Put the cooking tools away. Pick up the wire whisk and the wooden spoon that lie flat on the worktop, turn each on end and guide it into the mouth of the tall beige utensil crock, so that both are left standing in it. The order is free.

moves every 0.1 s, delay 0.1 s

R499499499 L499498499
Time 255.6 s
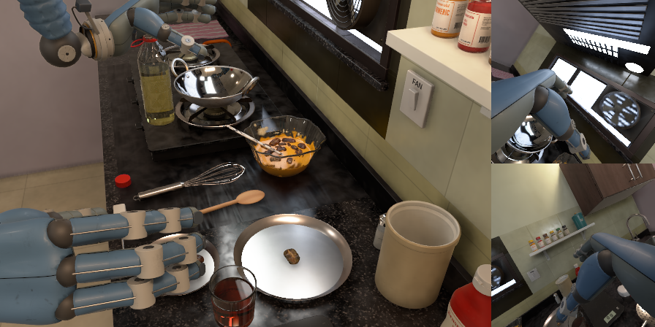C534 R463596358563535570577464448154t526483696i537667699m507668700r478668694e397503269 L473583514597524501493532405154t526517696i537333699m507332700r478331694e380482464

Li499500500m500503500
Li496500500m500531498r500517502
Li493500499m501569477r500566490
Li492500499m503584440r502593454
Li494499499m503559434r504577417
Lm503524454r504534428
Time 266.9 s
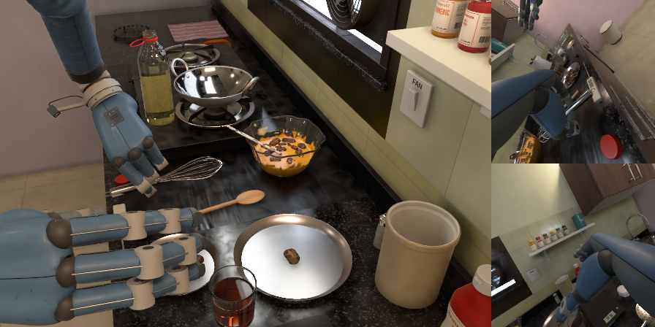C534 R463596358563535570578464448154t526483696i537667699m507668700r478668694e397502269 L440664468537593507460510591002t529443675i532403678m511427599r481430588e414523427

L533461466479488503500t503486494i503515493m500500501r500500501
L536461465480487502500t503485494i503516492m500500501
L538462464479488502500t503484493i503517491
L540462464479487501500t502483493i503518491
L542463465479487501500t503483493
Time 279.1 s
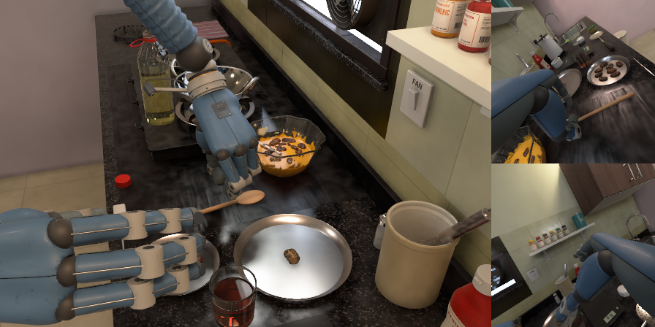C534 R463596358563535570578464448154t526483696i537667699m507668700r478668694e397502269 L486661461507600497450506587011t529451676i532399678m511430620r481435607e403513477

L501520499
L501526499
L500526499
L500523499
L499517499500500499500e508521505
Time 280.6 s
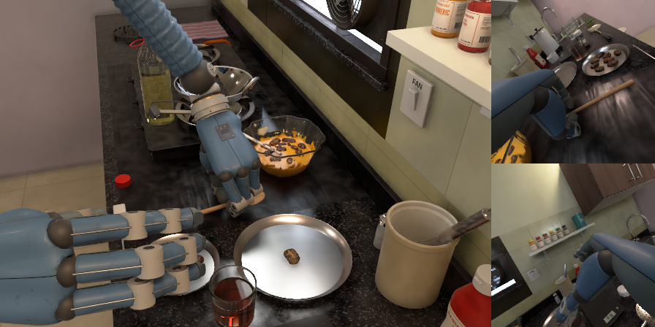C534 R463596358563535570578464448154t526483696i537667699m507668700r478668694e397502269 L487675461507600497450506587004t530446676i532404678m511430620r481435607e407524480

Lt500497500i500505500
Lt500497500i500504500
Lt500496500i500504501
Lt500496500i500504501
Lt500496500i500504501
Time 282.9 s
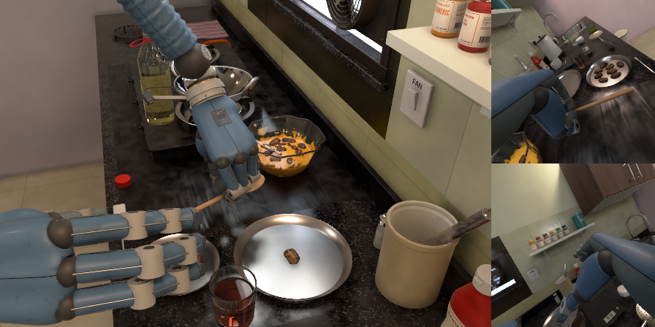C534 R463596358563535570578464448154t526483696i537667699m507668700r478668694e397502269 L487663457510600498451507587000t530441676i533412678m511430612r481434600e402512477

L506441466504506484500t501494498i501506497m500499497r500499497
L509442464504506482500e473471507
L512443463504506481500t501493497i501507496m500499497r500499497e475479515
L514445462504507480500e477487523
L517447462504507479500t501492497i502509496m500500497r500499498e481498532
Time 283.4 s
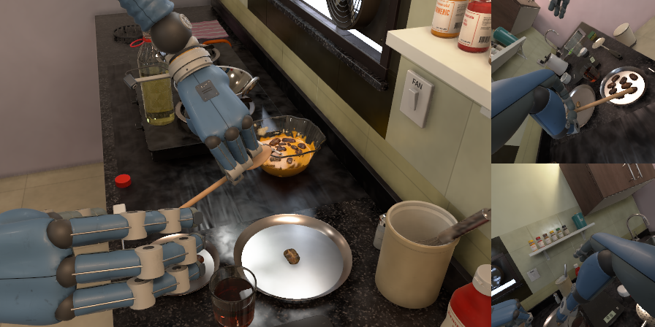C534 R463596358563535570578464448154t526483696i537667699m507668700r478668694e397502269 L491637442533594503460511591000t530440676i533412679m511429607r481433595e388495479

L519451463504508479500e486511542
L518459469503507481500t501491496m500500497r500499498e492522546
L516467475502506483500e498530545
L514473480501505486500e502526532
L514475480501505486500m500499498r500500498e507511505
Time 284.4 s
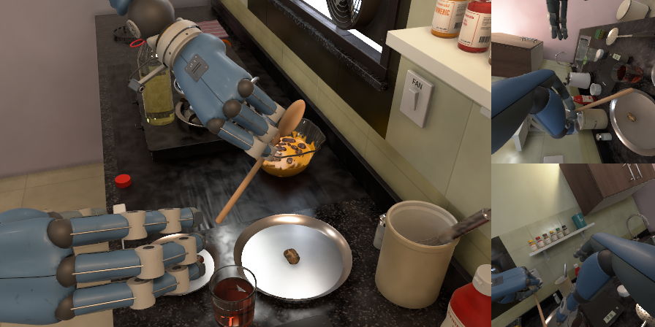C534 R463596358563535569577464448154t526483696i537667699m507668700r478668694e397502269 L511605419576565503483514598000t530440676i534412679m511428601r481431590e382493487

L537471473506507476500
L539473474506507476500
L540476474505507476500i501510495
L543479475505507477500
L545482476505507477500e537536479
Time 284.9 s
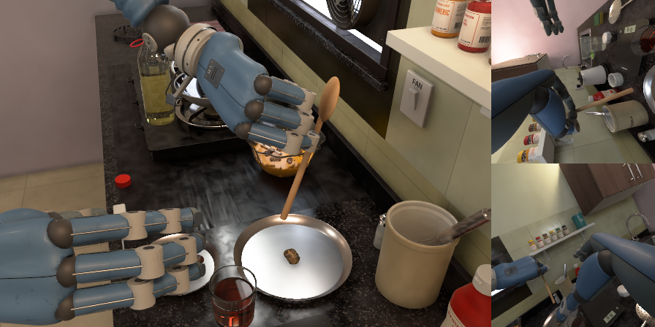C534 R463596358563535569577464448154t526483696i537667699m507668700r478668694e397502269 L528592408593537500497509600000t530440676i533412679m511428601r481431590e390493470

L548486477506507477500e540544480
L549490478505507477500
L548495480505507478500
L544499482504506481500
L535501486503504485500
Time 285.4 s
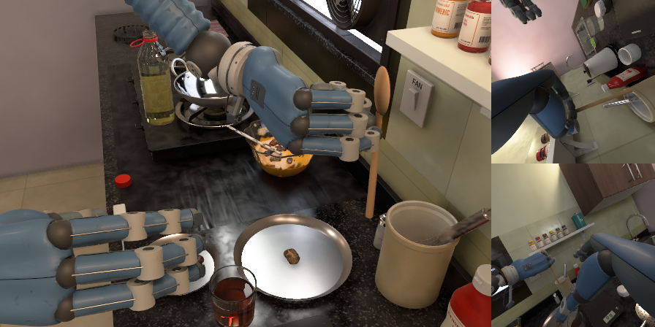C534 R463596358563535569577464448154t526483696i537667699m507668700r478668694e397502269 L549585398599507491509500600000t530440676i533412679m511428601r481431590e404508462

L525502490502503489500
L513501494
hold
hold
hold
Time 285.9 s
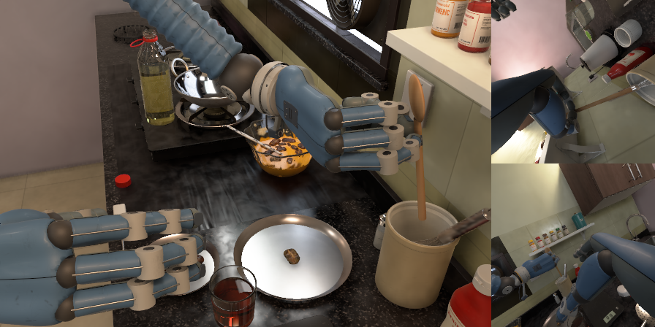C534 R463596358563535570578464448154t526483696i537667699m507668700r478668694e397502269 L561585393599492487513495599000t530440676i533412679m511428601r481431590e412520457

hold
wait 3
L498499501
hold
hold
L498498501
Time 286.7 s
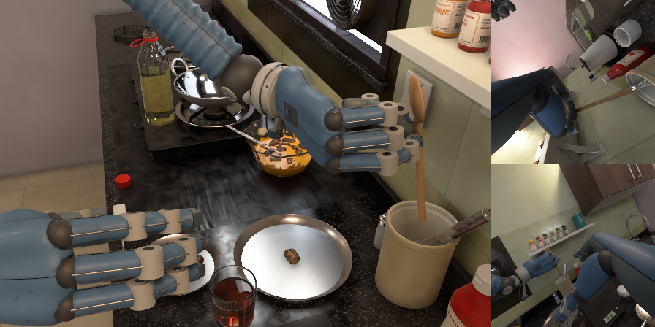C534 R463596358563535570578464448154t526483696i537667699m507668700r478668694e397502269 L560586394599492487513495599000t530440676i533412679m511428601r481431590e412520457

hold
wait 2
L494504500
L490510499
L488521499
L490530498500499501500
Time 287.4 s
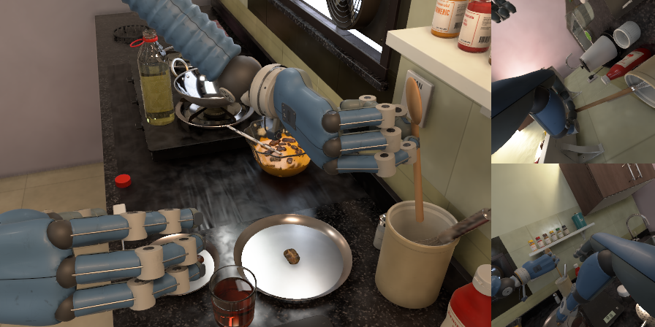C534 R463596358563535570578464448154t526483696i537667699m507668700r478668694e397502269 L559587394599492487513495599000t530440676i533412679m511428601r481431590e412520458

L497539498500498505500
L505543497499497509500e515531492
L514543497499496513500
L519541498498495515500
L521540499499495516500
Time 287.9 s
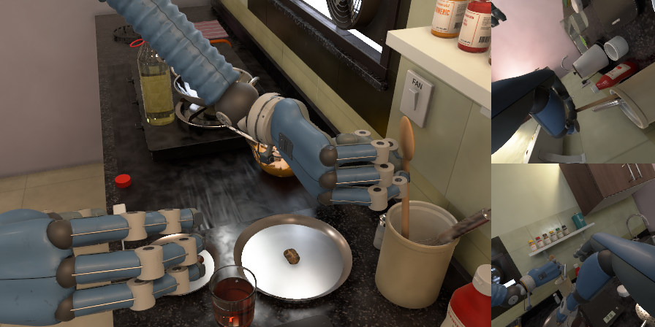C534 R463596358563535570577464448154t526483696i537667699m507668700r478668694e397502269 L560603393599500490510497599000t530440676i533412679m511428601r481431590e415527456

L520539500499495515500
L517535500499495513500
L513530501499496510500
L508524501500497507500
L504517501500498504500
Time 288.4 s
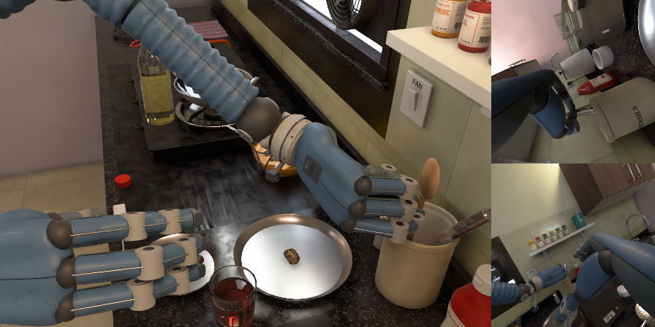C534 R463596358563535569577464448154t526483696i537667699m507668700r478668694e397502269 L568620393598519495505500600000t530440676i533412679m511428601r481431590e420538450

L501510500
L499503501
hold
hold
hold
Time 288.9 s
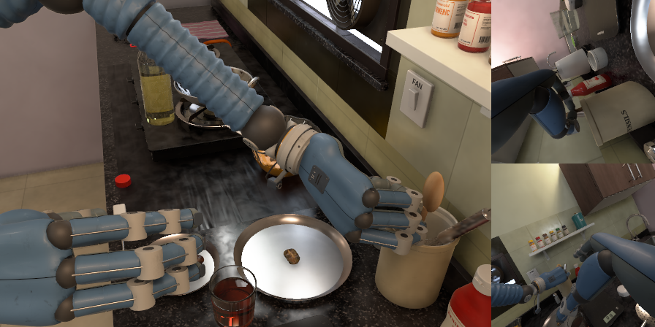C534 R463596358563535570578464448154t526483696i537667699m507668700r478668694e397502269 L570627393597524498502500600000t530440676i533412679m511428601r481431590e421541448

hold
L498498500
Lt500495498i501505497
Lt500499500i500501500
Lt500502500i500498500
Lt500503500i500497500
Lt500504500i499496500
Lt500508500i499490500m500501506r500502505
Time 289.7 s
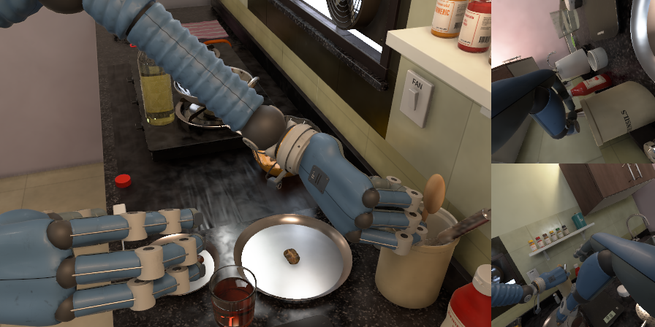C534 R463596358563535570578464448154t526483696i537667699m507668700r478668694e397502269 L570627393597524498502500600000t530442676i533411679m511428601r481431590e421541448

Lt500505500m500501509r500504510
Lm499500509r500504510
Li500499500m499500509r500501509
Lm500501508r500500506
L494498500t500507500i499494500m500502506r500500504
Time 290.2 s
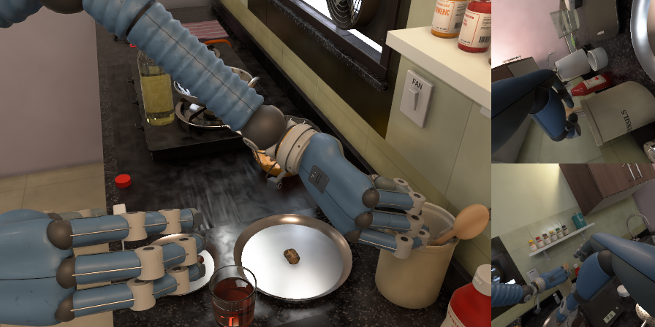C534 R463596358563535570578464448154t526483696i537667699m507668700r478668694e397502269 L570627393597524498502500600008t529448676i532401679m511429612r481436602e421541448

L488496501t500514501i498486501m500500503r500500502
L478493501t499517509i496483510m500500502
L468489501t497512510i497488510m500500502r500500501e494482512
L459483501t497507508i498494507e490472514
L450479501t498503504
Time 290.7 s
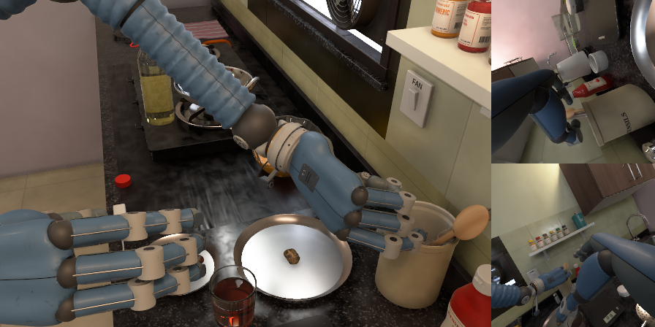C534 R463596358563535570578464448154t526483696i537667699m507668700r478668694e397502269 L566626394597524498502500600031t529464682i529385686m511430619r481435606e419536451

L446474502t499502501
L444471501t497503501
L449471501t501498498
L455472501t502499500
L464477501
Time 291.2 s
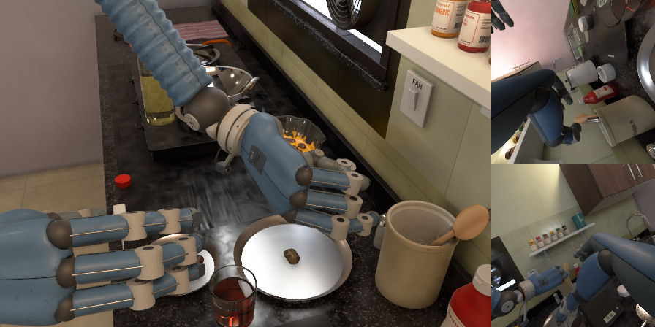C534 R463596358563535570578464448154t526483696i537667699m507668700r478668694e397502269 L543616394597523498502501600038t525469688i528381690m511430620r481436606e410516456

L473482501
L482488500
L490492500
hold
hold
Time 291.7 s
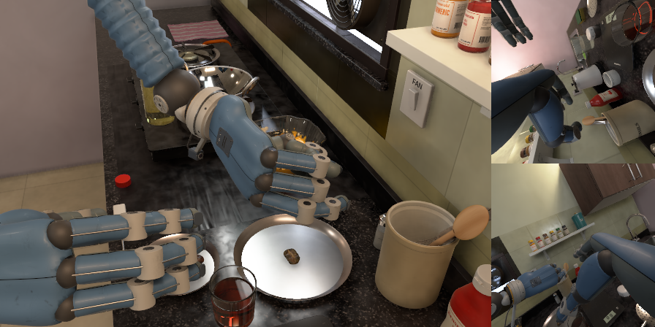C534 R463596358563535570578464448154t526483696i537667699m507668700r478668694e397502269 L533609395597524498502500600037t528468688i528381690m511430620r481436606e404506457

hold
hold
hold
L498497499
hold
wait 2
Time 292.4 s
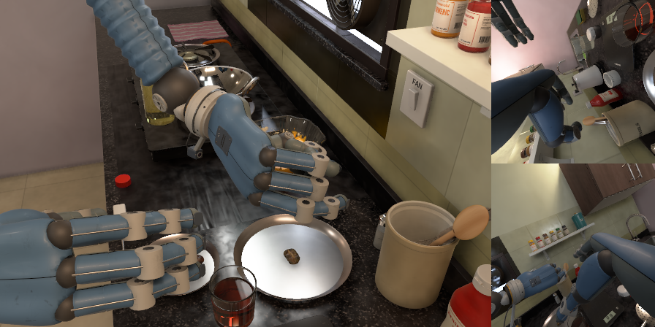C534 R463596358563535570578464448154t526483696i537667699m507668700r478668694e397502269 L532608394597524498502500600037t528468688i528381690m511430620r481436606e403505457

hold
hold
hold
hold
hold
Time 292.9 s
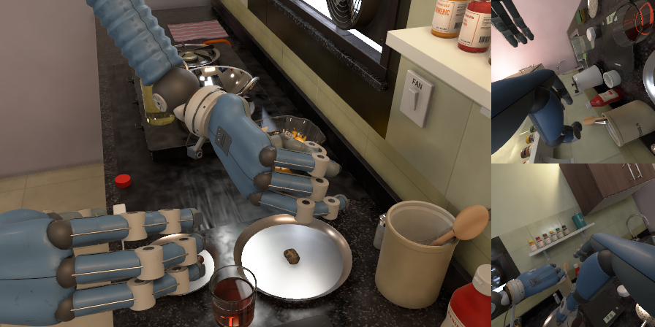C534 R463596358563535570578464448154t526483696i537667699m507668700r478668694e397502269 L532608394597524498502500600037t528468688i528381690m511430620r481436606e403505457

hold
hold
hold
hold
hold
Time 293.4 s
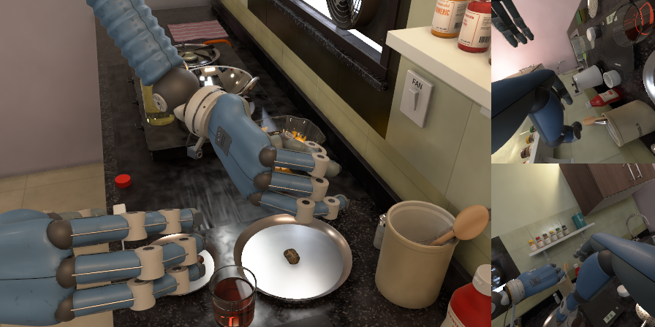C534 R463596358563535570578464448154t526483696i537667699m507668700r478668694e397502269 L532608394597524498502500600037t528468688i528381690m511430620r481436606e403505457

done
